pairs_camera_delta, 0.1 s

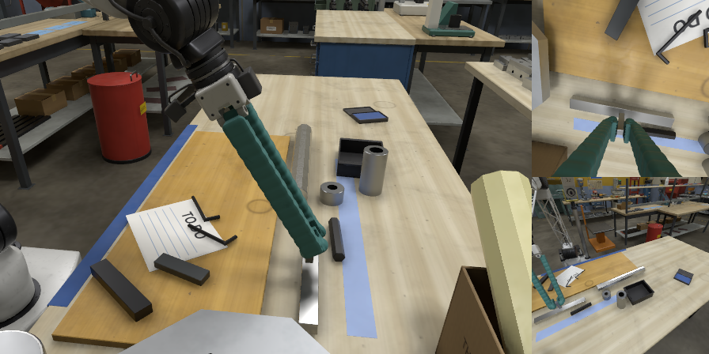R 75 101 703, 47 78 41, 3 -48 88, 12. Camera 1379, 1 -88 -48

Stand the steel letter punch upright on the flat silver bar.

position x=+1 y=+2 z=+1 grip=-12
